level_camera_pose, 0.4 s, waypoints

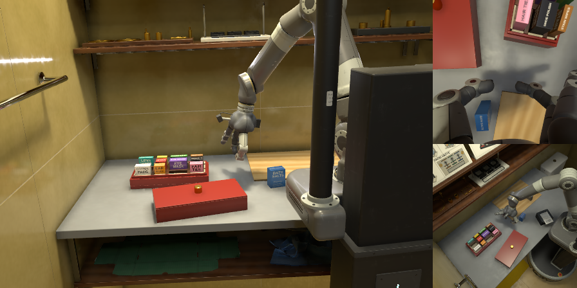R 55 495 1379, -21 98 -1, -15 -2 99, 40, tips 0 -33 158, 30 124 157, 0 30 160, -30 124 157. Camera 606, -1 31 95, 100 4 0
R514624595479598499485498599040t500500500i500500500m500500500r500500500

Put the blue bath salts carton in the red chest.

R550624586480598497477498597040t500501500i500499501r500499500
